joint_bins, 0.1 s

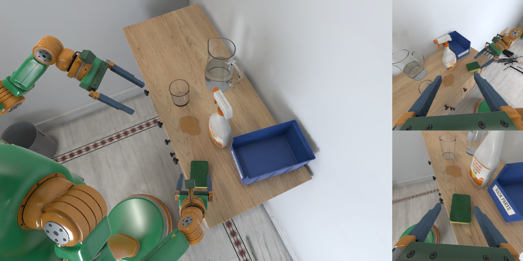R joints -41 16 33 104 -105 50 -66, 268 -300 882, 67 23 -71, 33 -94 0, 80. L joints 47 15 -40 101 -109 78 -25, 382 -79 1099, 10 -77 -63, -99 -13 0, 80. Torso joints 920. Camera 117 -381 1673, 36 16 -92, 36 -93 -2

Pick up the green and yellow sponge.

139 129 122 110 130 124 118 255 128 128 128 128 128 128 128 255 128
